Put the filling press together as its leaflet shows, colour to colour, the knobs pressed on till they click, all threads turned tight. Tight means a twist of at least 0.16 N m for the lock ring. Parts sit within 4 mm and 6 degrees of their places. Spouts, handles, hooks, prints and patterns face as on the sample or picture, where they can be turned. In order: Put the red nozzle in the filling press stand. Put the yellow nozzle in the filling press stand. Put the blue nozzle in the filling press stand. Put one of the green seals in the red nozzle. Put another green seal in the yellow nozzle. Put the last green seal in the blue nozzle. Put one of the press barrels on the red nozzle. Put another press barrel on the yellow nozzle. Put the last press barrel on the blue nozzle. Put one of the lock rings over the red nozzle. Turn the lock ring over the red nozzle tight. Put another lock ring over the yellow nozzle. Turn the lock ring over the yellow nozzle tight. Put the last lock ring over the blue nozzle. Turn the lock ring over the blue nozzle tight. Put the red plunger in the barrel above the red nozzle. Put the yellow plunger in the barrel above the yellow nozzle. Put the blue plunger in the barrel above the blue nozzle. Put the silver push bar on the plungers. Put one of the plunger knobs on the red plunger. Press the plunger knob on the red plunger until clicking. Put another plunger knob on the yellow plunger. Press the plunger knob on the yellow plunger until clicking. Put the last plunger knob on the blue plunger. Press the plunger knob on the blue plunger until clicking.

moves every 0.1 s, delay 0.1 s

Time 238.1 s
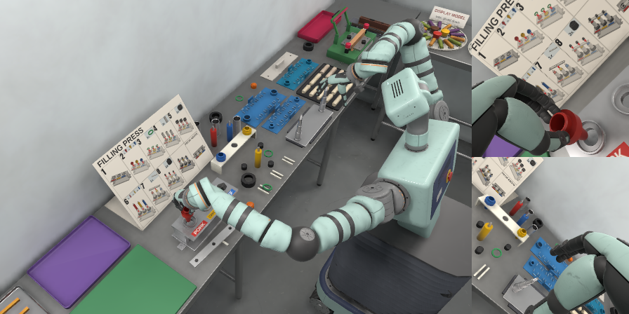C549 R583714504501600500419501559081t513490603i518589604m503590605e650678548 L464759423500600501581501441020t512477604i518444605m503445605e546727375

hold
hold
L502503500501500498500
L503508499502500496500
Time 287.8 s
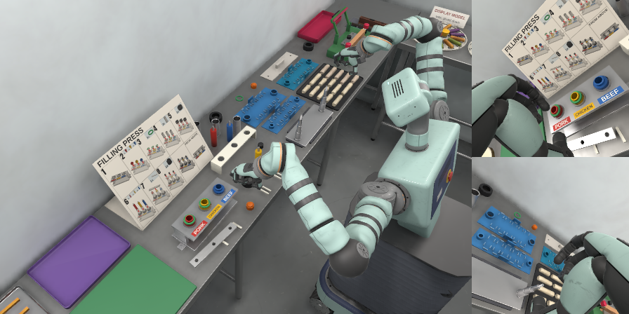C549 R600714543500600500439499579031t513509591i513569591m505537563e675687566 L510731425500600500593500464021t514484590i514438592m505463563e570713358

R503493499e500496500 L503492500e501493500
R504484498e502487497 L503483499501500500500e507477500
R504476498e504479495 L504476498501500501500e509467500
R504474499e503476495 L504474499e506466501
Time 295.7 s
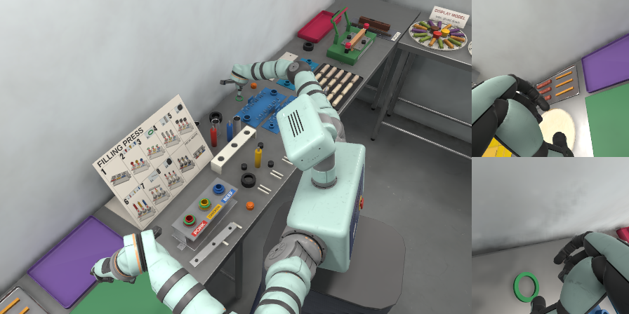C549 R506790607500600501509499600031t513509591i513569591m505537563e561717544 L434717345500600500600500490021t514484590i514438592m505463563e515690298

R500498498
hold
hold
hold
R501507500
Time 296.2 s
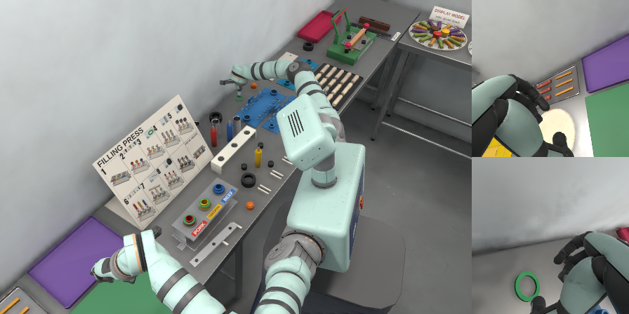C549 R505790607500600501509499600031t513509591i513569591m505537563e561717544 L434717345500600500600500490021t514484590i514438592m505463563e515690298

R501517501
R501521502
R502520501
R501514500
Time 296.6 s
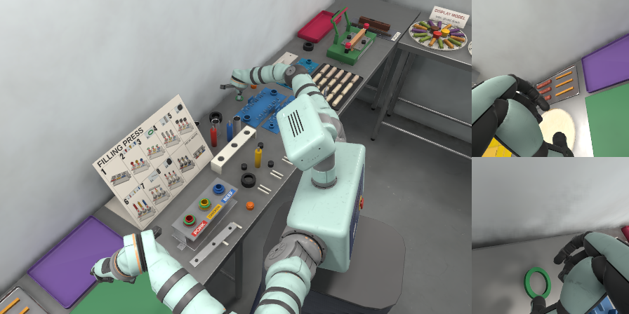C549 R505797608500600501509499600031t513509591i513569591m505537563e559721544 L434717345500600500600500490021t514484590i514438592m505463563e515690298

R501507499
R501503499
R501500499
hold
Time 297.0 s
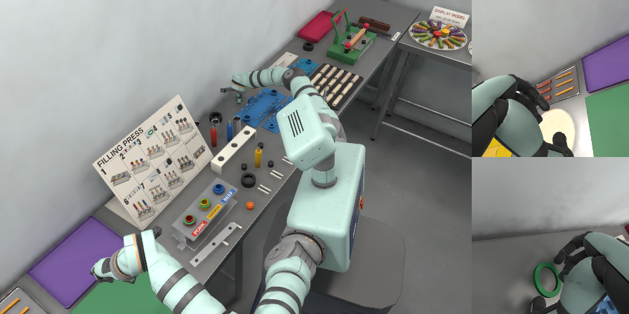C549 R506801608500600501509499600031t513509591i513569591m505537563e557724543 L434717344500600500600500490021t514484590i514438592m505463563e516689298

hold
Rt500503500i500497501
Rt501505500i501495501
hold
Rt501505500i501495500
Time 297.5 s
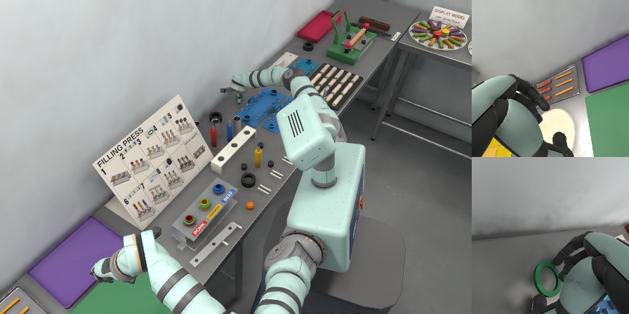C549 R506801608500600501509499600026t513512591i513566592m505537563e557724543 L434717344500600500600500490021t514484590i514438592m505463563e515690298

Rt500502499i500498499m500500499
Ri500498499m500500497
R501499499t500501499
Rt500501500m500500497
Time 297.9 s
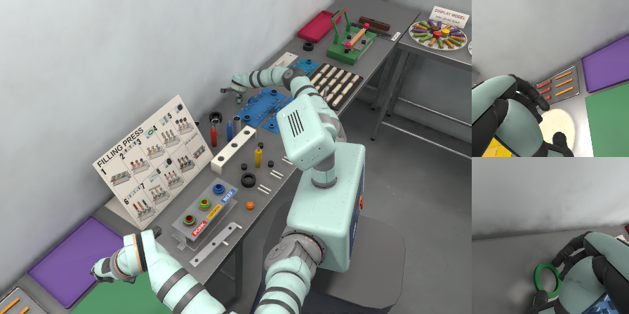C549 R506801608500600501509499600022t513515590i514563591m505537561e557724543 L434717345500600500600500490021t514484590i514438592m505463563e515690298

Ri500498500m500500498
Rt500501500m500500498
Rt500502500i500498500
Ri500498500
Rt500502500
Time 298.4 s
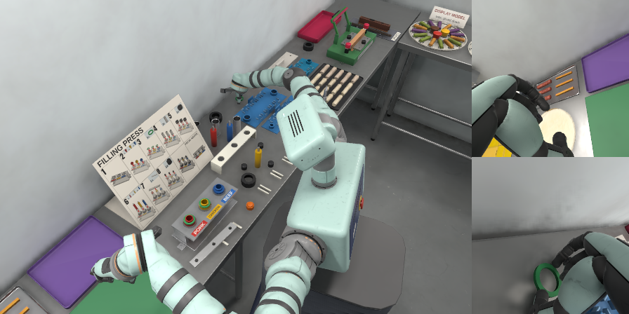C549 R506801608500600501509499600020t513516590i514562591m505537558e557724543 L434717345500600500600500490021t514484590i514438592m505463563e515690298

Ri500498500
hold
R501497499i500499500m500500501
R501489499
R501479499m500500502
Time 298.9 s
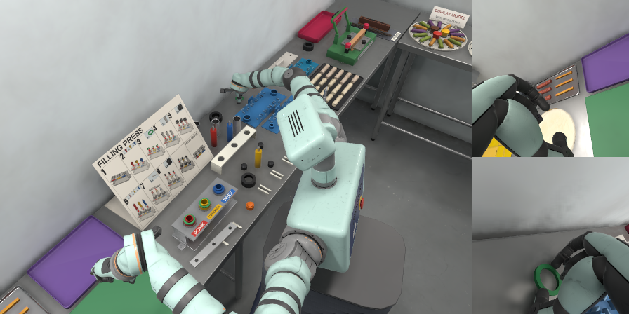C549 R506801608500600501509499600018t513518590i514560591m505537558e558724543 L434717345500600500600500490021t514484590i514438592m505463563e515690298

R501468494
R502462487
R503467472m500500501
R504476458
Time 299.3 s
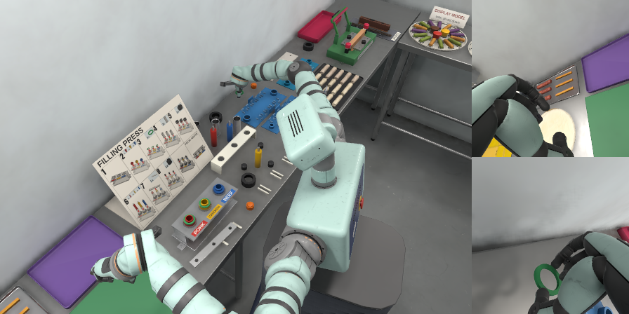C549 R506789605500600501509499600018t513518590i514560591m505537560e562716544 L434717345500600500600500490021t514484590i514438592m505463563e516689298

R504484451
R504490448e513485498
R504492447m500500501
R505493447
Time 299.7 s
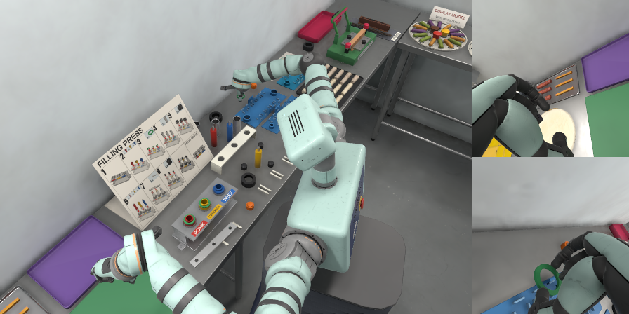C549 R507782585499600502509498600018t513518590i514560591m505537560e572707544 L434717344500600500600500490021t514484590i514438592m505463563e515690298

R504493447
R503493447
R503494447t501500500
R501494447
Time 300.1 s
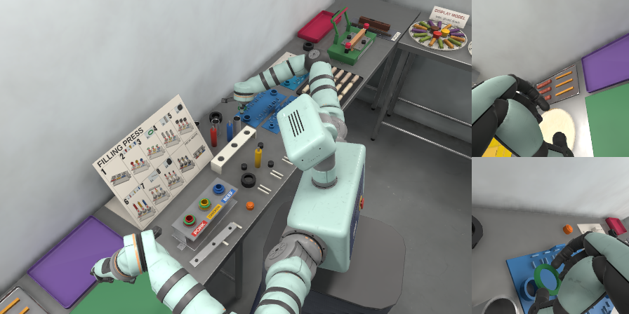C549 R509779562500600502509498600018t513518590i514560591m505537561e575704543 L434717344500600500600500490021t514484590i514438592m505463563e515690298

R499493447
R498493447
R496493447e469492493
R494493447
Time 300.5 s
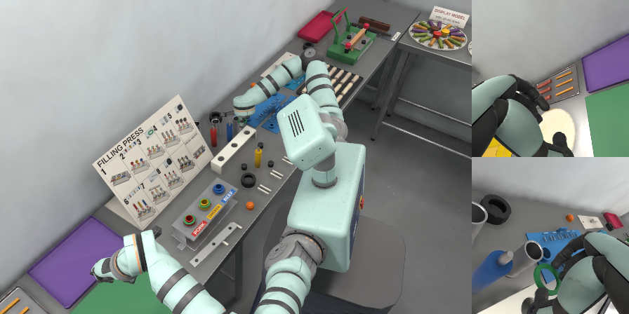C549 R508776539500600501509499600018t514518590i514560591m505537561e569702542 L434717344500600500600500490021t514484590i514438592m505463563e515690298

R493493447t499500500
R492493447
R490493448
R489493448
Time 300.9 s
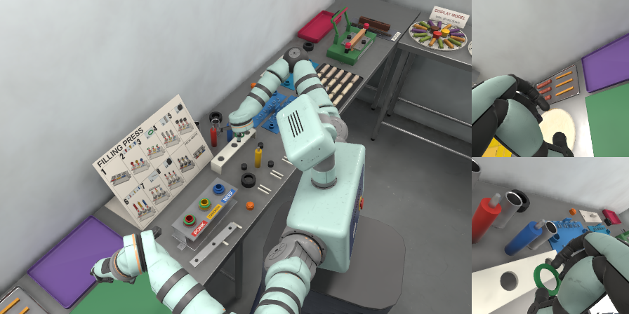C549 R505773516500600501509499600018t514518590i514560591m505537561e552698537 L434717344500600500600500490021t514484590i514438592m505463563e515690298

R488493448
R486493449
R485494449
R485494450
